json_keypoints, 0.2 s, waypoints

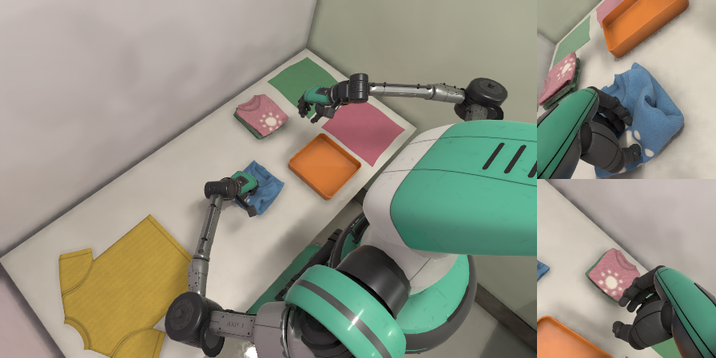R 445 -271 194, 0 -1 -100, 100 8 0, 21, tips 15 28 125, 21 64 125, 4 64 125, -13 65 122, -28 67 109. L 431 14 21, -1 0 -100, -10 100 0, 27, tips 15 -26 124, 21 -68 125, 4 -68 125, -13 -68 121, -27 -70 110. Base. Camera 140 344 992, 26 -39 -88, -71 -69 10
{"right": {"points": [445.0, -270.1, 314.3, 425.0, -272.6, 194.2, 465.8, -269.2, 194.3], "thumb": [15.0, 28.4, 124.6], "index": [20.8, 64.3, 125.1], "middle": [3.9, 64.4, 125.1], "ring": [-12.7, 64.9, 121.9], "little": [-27.8, 67.1, 109.4]}, "left": {"points": [431.3, 14.3, 141.3, 428.3, 37.2, 21.2, 432.8, -9.5, 21.4], "thumb": [15.0, -25.9, 124.2], "index": [21.1, -67.6, 124.9], "middle": [3.8, -67.8, 125.0], "ring": [-12.8, -68.1, 121.3], "little": [-27.5, -69.8, 109.5]}, "base": [0.0, 0.0, 0.000]}

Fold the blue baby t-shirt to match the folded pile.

{"right": {"points": [445.1, -269.9, 314.5, 424.9, -272.7, 194.5, 465.8, -269.0, 194.6], "thumb": [15.4, 27.2, 124.6], "index": [20.8, 64.4, 125.1], "middle": [4.0, 65.0, 125.2], "little": [-27.3, 67.7, 109.7]}, "left": {"points": [431.4, 13.7, 138.8, 428.8, 33.0, 18.9, 432.4, -4.8, 18.7], "thumb": [15.0, -31.2, 124.2], "index": [21.1, -63.6, 124.9], "middle": [3.8, -61.7, 125.0], "ring": [-12.7, -62.4, 121.3], "little": [-27.6, -61.7, 109.6]}, "base": [0.1, 0.2, 0.000]}
